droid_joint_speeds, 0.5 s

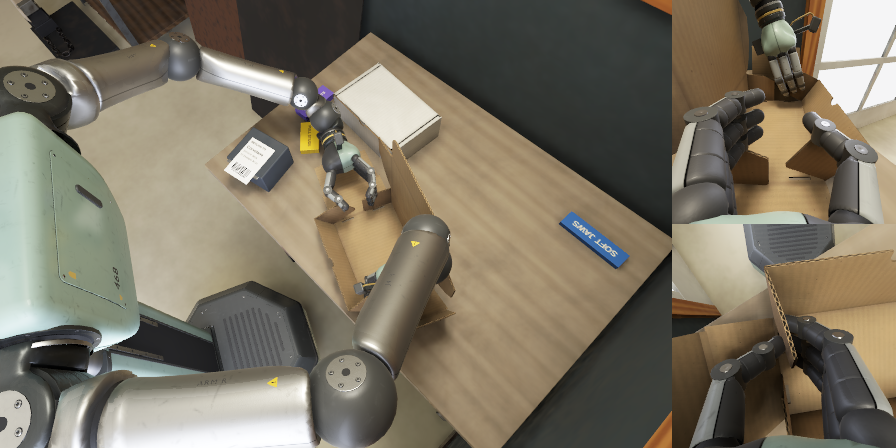R joints 92 20 -120 75 -70 30 57, 506 -141 52, -36 10 -93, 6 99 8, 0, tips 0 -6 142, 23 5 146, 0 8 146, -23 11 148. L joints 48 44 -75 74 -29 57 121, 538 74 104, -3 -100 -7, -100 3 -4, 40, tips 0 29 145, 23 -28 147, 0 -29 147, -23 -30 147. Torso joints 779. Base. Camera 440 -352 967, 4 41 -91, 94 -33 -11

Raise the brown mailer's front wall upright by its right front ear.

[-0.04, 0.09, 0.07, 0.13, 0.08, -0.26, 0.06, 1.00, 0.000, 0.000, 0.000, 0.000, 0.000, 0.000, 0.000, 0.000, 0.000, 0.000, -0.003, -0.002, -0.01, 0.01, -0.04, 0.02, 0.10, -0.01, -0.21, 0.67, 0.000, 0.000, 0.000, 0.000, 0.000, 0.000, 0.000, 0.000, 0.000, 0.000, 0.002, -0.002, -0.001, 0.000, 0.000, 0.000]
